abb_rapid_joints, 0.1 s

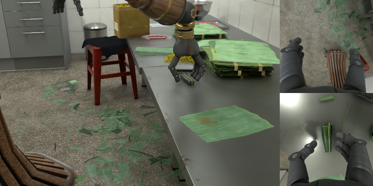R joints 19 15 50 13 -67 31, 528 -404 605, 6 -4 -100, 76 -64 7, 51, tips 0 -36 145, 23 33 146, 0 33 146, -23 33 146. L joints 23 0 79 0 -102 90, 579 237 787, 0 0 -100, 0 -100 0, 126, tips 0 76 145, 23 -74 147, 0 -74 147, -23 -74 147. Torso joints 786. Camera -471 -890 1010, 75 53 -39, 57 -82 -1
T_ROB_R: MoveAbsJ [18.6,15.2,50.5,13.1,-66.8,30.8], vmax, fine, tool0;
T_ROB_R: g_MoveTo 51.0;
T_ROB_R: Set_thumb [0.0,-35.5,144.5];
T_ROB_R: Set_index [23.0,33.2,146.2];
T_ROB_R: Set_middle [0.0,33.2,146.2];
T_ROB_R: Set_ring [-23.0,33.2,146.2];
T_ROB_L: MoveAbsJ [22.8,0.0,79.1,0.0,-101.9,90.0], vmax, fine, tool0;
T_ROB_L: g_MoveTo 126.1;
T_ROB_L: Set_thumb [0.0,75.8,144.9];
T_ROB_L: Set_index [23.0,-74.1,146.5];
T_ROB_L: Set_middle [0.0,-74.1,146.5];
T_ROB_L: Set_ring [-23.0,-74.1,146.5];
Set_torso [786.5];

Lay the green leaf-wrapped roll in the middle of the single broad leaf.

T_ROB_R: MoveAbsJ [18.8,15.1,49.9,13.1,-66.4,30.7], vmax, fine, tool0;
T_ROB_R: g_MoveTo 51.3;
T_ROB_R: Set_thumb [0.0,-36.0,144.6];
T_ROB_R: Set_index [23.0,33.6,146.2];
T_ROB_R: Set_middle [0.0,33.6,146.2];
T_ROB_R: Set_ring [-23.0,33.6,146.2];
T_ROB_L: MoveAbsJ [22.8,0.0,78.9,0.0,-101.7,90.0], vmax, fine, tool0;
